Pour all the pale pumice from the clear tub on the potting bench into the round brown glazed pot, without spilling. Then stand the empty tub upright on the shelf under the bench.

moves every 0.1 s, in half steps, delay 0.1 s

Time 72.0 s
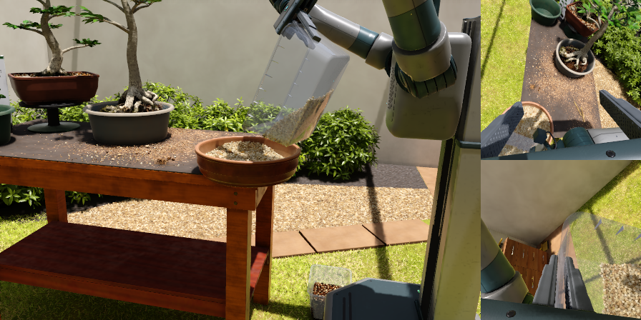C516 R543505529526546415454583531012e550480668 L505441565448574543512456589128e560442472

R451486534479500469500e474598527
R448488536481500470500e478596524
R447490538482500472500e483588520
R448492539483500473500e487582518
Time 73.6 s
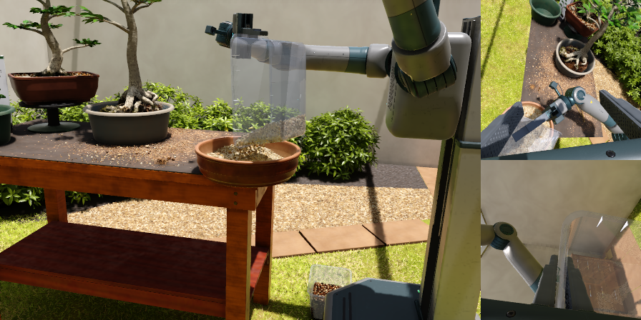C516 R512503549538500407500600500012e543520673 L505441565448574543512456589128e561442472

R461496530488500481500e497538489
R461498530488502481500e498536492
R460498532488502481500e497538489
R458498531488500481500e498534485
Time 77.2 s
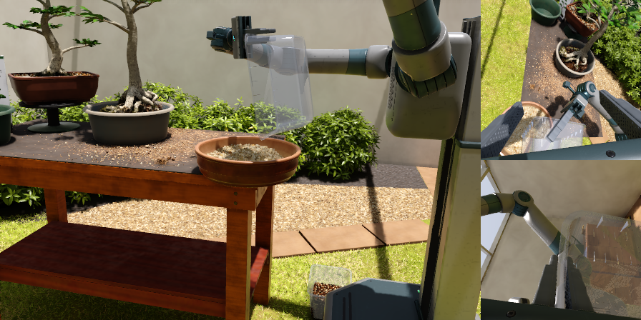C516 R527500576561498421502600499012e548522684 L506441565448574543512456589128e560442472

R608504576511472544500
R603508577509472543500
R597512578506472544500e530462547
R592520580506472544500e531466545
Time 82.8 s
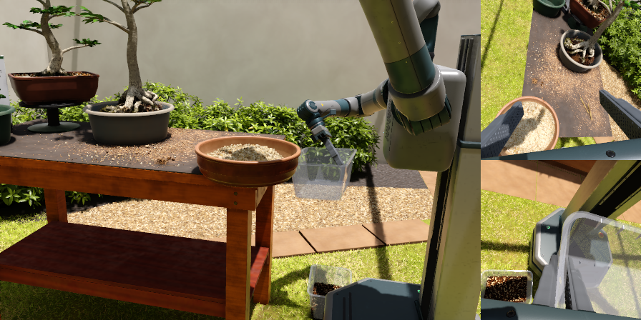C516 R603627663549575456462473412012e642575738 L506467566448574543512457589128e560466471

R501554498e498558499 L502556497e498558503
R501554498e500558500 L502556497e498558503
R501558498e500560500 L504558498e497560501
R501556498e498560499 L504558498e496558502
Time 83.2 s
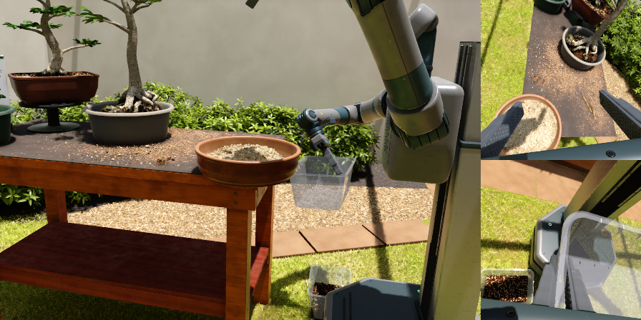C516 R603637663549575455462473412012e642586738 L506478566448574543512457589128e560478471

R499556497e498558499 L501558498e497558501
R501552498e498556499 L501554498e498556503
R501554498e500556500 L501556498e498558503
R501556498e500558500 L502556497e498558503
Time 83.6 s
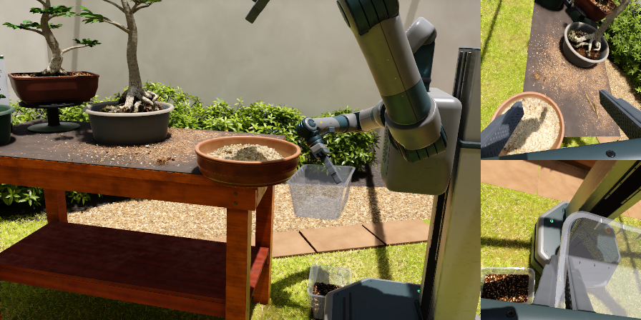C516 R603646663549575455462473412012e642596738 L506487566448574543512457589128e560487471

R501554498e500558500 L502554497e498558503
R501546498e497554501 L502546497e500554507
R501532498e497544501 L502534497e500542507
R500518500 L504520498e500528507
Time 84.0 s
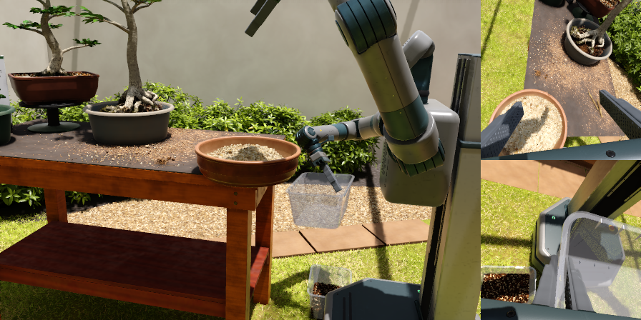C516 R603653663549575455462473412012e642602738 L506494566448574543512457589128e560494471

hold
hold
hold
hold
R491518488501504503500
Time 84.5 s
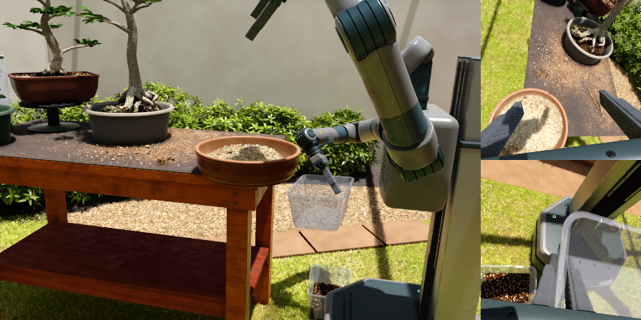C516 R603655663548575455462473412012e642606739 L506496566448574543512457589128e560497472

R481538477504510505500
R466566463507516507500
R453584455508522510500
R439596446506530509500
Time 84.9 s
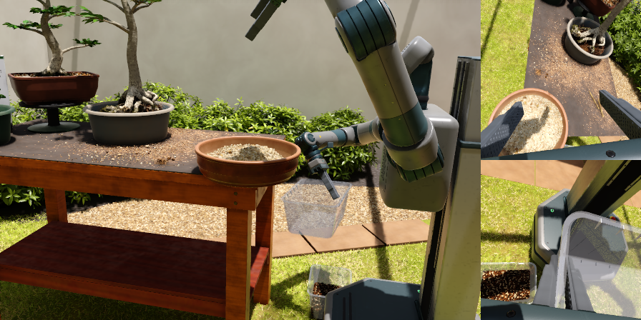C516 R600662660545577455457475413012e640609738 L506496566448574543512457589128e560497472

R429600443506538509500
R422596440504544509500
R416588442500546507500
R411578443498548508500
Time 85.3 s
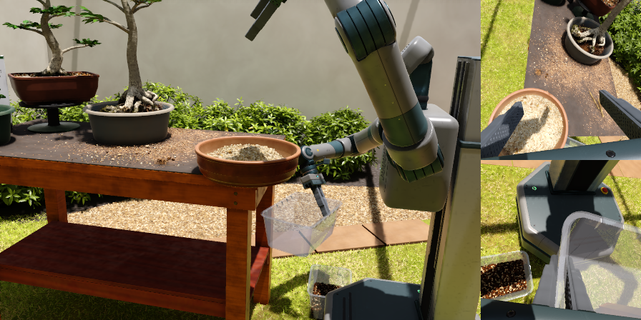C516 R589677651533581451441476423012e636620733 L506496566448574543512457589128e560497472

R407568445495548509500
R401562447492548509500
R397554446490548513500
R392550446487548513500
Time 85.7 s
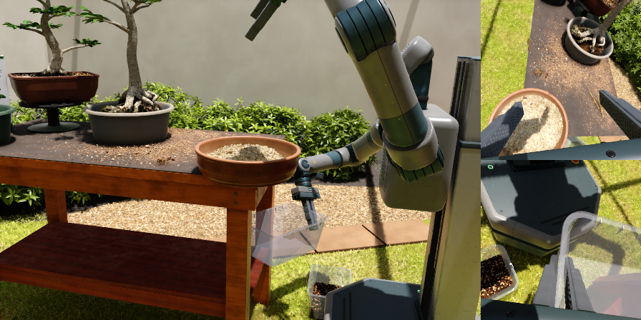C516 R572690641514580441422472444012e634632727 L506496566448574543512457589128e560497472

R386546445489548514500
R380542443489548514500
R374540442491546515500
R369536441491544515500
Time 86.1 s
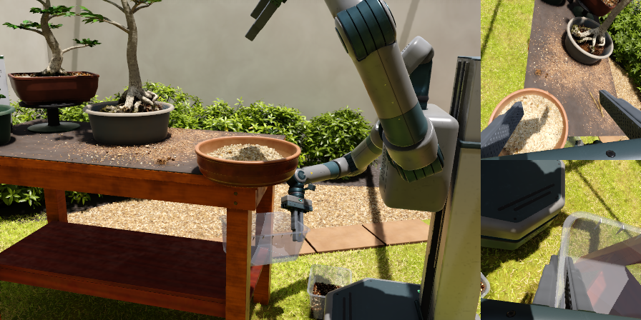C516 R554697632493576436413464467012e631642719 L506496566448574543512457589128e560497472

R367534442494542513500
R366530444496540510500
R366526446499536506500
R370520451501532503500
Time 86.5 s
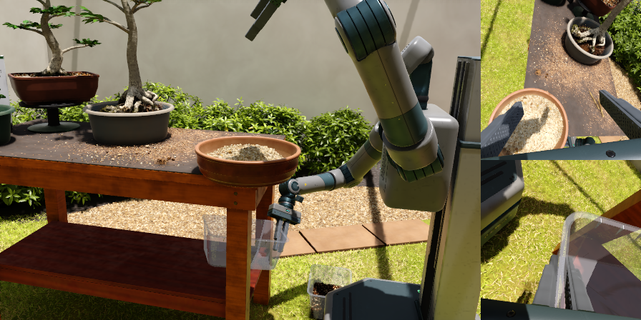C516 R533703623476574437409460488012e623653708 L506496566448574543512457589128e560497472

R374516456500530500500
R384510460502526497500
R393508465501522494500
R404504469502518492500
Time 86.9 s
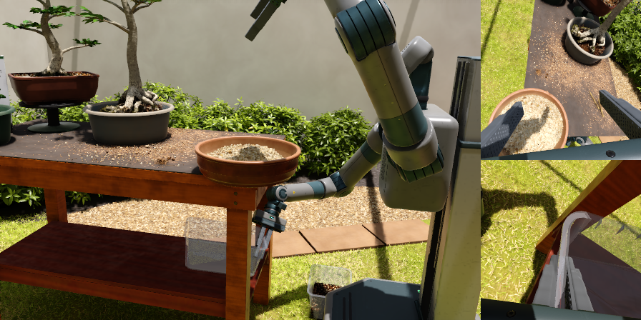C516 R515706616470575441407463501012e610658697 L506496566448574543512457589128e560497472

R414502476502514489500
R425500480502512489500
R433500483502510489500
R443500486501510491500
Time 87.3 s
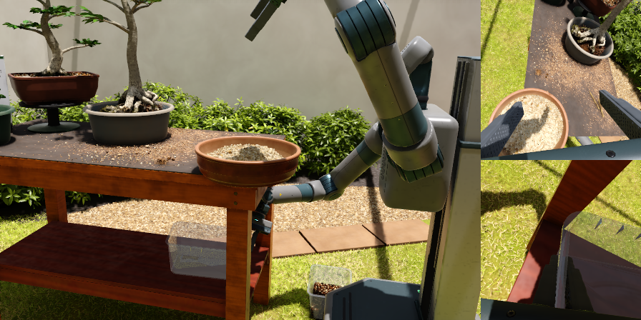C516 R503707613471577444405470507012e600658690 L506496566448574543512457589128e560497472

R449500488502508492500
R459502491501506494500
R467506492500504496500
R477514495
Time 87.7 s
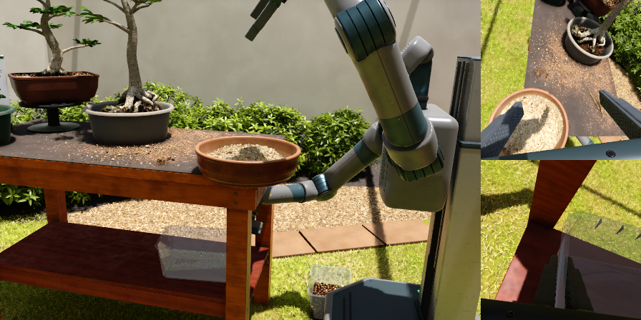C516 R495708611473579445404475511012e591656684 L506496566448574543512457589128e560497472

R486518496501502498500
R494520499
R497518501
hold
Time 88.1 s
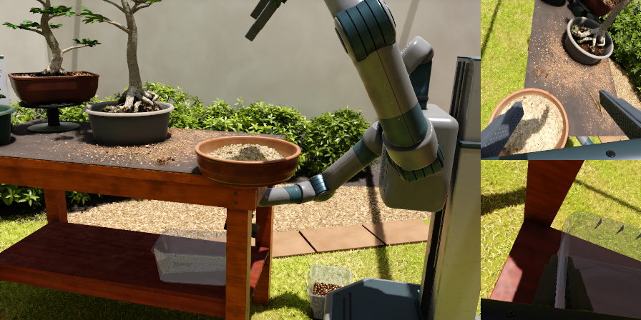C516 R493711610474580446403477512012e588656681 L506496566448574543512457589128e560497472

hold
R500500500502500504500
hold
hold
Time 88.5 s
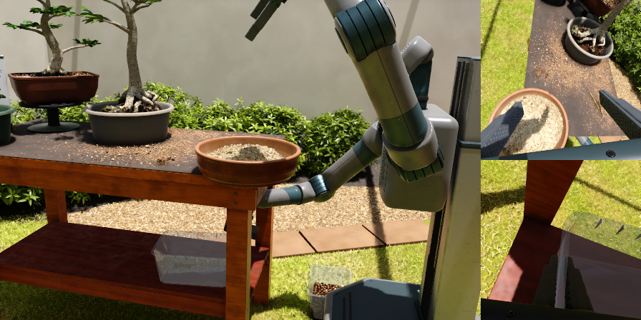C516 R493712610474580446403477512012e588656681 L506496566448574543512456589128e560497472

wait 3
R501496503
hold
hold
R499498502500500500540
R499498502500500500540
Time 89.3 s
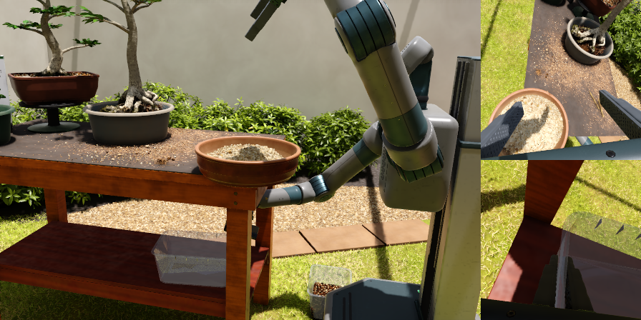C516 R493712611474580446404476512012e588656681 L506496566448574543512456589128e560497472

R500498500500500500540
R502498501500500500540 L502498501
R502498501500500500536
hold
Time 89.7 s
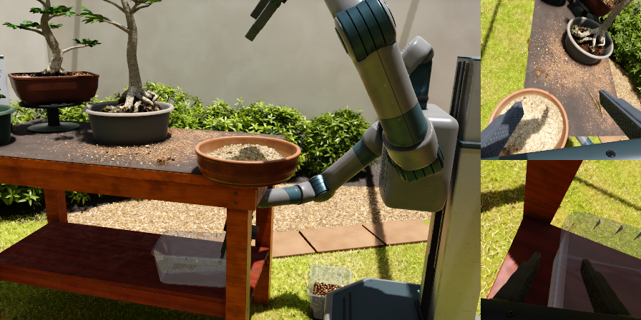C516 R492712611474580446403477512083e588656681 L506496566448574543512456589128e560497472

R499496502500500504500
R498492503502500513500
R496486507504500521500
R494478513505500531500
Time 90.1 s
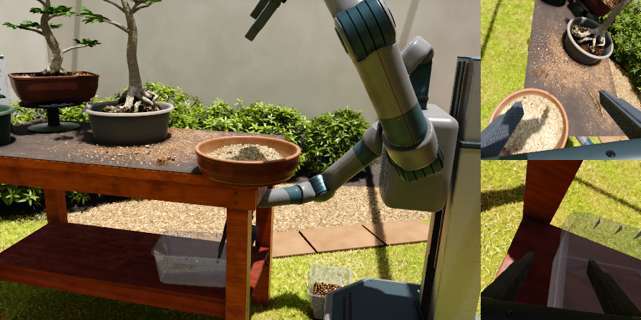C516 R492712611473580446404475512089e588656681 L506496566448574543512456589128e560497472

R494470517505500538500
R498462522503500544500
R508456526504500547500
R517450529506500548500
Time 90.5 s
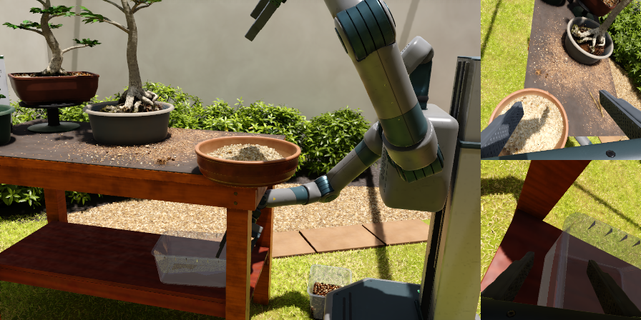C516 R491708613458575448410457511089e596658686 L506496566448574543512456589128e560497472

R531446530507500546500e594520534
R545446530504500543500
R564452522502500534500
R580458514502500527500
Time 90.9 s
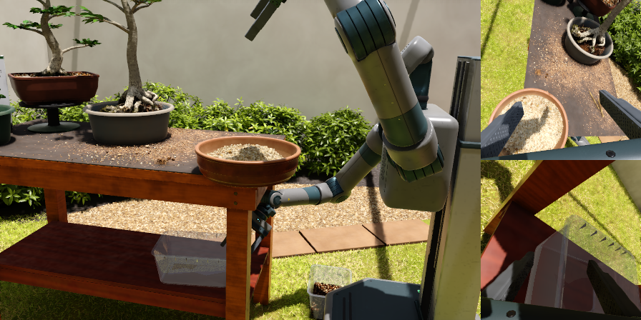C516 R495701618441564451424436509089e610661691 L506496566448574543512456589128e560497472

R593468501
R600474490
R594480485500500504500
R582486485
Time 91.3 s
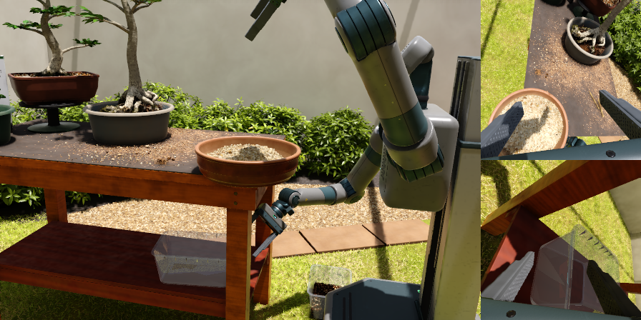C516 R508695619434557451431428508089e625663696 L506496566448574543512456589128e560497472

R561490488
hold
hold
R505498499
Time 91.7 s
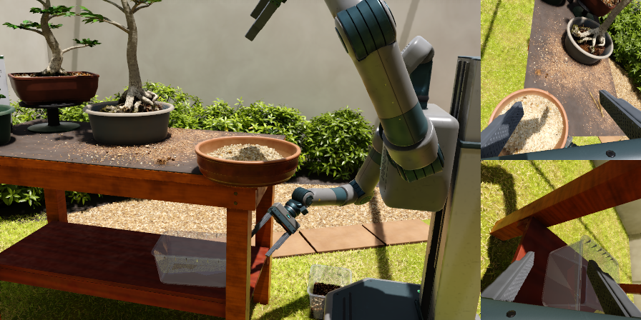C516 R519693617433556452432427508089e635664696 L506496566448574543512456589128e560497472

hold
hold
hold
hold
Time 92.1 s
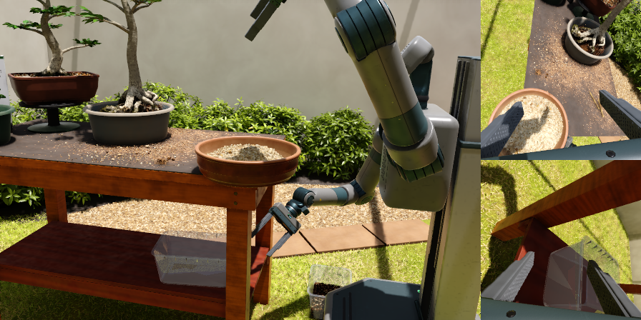C516 R520693617433556451432427508089e635664696 L506496566448574543512457589128e560497472

hold
hold
hold
hold
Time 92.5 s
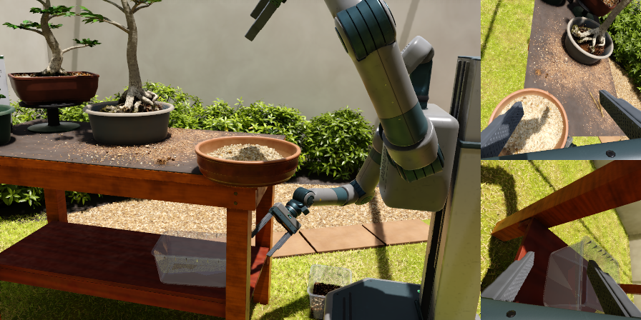C516 R520693617433556451432427508089e635664696 L506496566448574543512457589128e560497472

done
